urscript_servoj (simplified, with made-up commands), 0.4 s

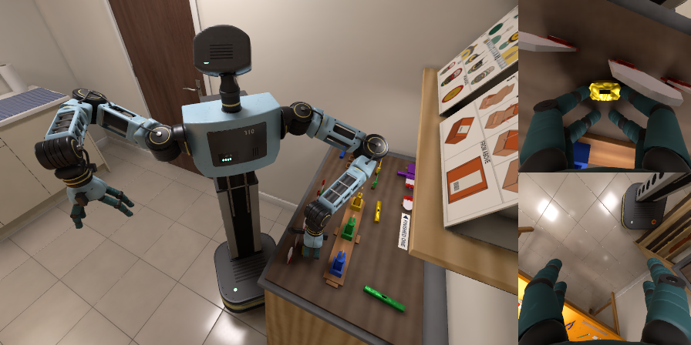R joints 63 135 -48 135 -61 92 98, 224 -431 1196, 0 0 -100, 0 100 0, 112, tips 19 -66 131, 19 66 131, -19 66 131, -19 -66 131. L joints 63 56 -98 119 -119 72 -139, 358 191 887, 1 0 -100, -89 46 -1, 37, tips 19 27 130, 19 -26 131, -19 -13 127, -19 13 127. Torso joints 809. Base. Camera 776 -111 1725, -73 19 -66, 29 96 -3
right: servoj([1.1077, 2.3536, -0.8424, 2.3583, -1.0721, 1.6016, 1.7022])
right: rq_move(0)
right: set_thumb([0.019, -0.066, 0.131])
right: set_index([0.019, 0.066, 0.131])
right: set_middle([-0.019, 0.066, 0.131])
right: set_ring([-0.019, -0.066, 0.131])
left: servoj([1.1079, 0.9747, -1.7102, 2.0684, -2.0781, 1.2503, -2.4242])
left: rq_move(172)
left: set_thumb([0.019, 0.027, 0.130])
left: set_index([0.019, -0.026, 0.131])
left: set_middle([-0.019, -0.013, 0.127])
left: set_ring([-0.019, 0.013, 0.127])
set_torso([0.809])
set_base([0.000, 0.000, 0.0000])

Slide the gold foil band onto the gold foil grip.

right: servoj([1.1090, 2.3552, -0.8430, 2.3592, -1.0717, 1.6016, 1.7013])
left: servoj([1.1636, 1.0248, -1.6336, 2.1663, -1.9919, 1.3559, -2.2200])
left: rq_move(206)
left: set_thumb([0.019, 0.018, 0.130])
left: set_index([0.019, -0.012, 0.128])
left: set_middle([-0.019, -0.015, 0.129])
left: set_ring([-0.019, 0.014, 0.129])
set_base([0.000, 0.000, -0.0005])
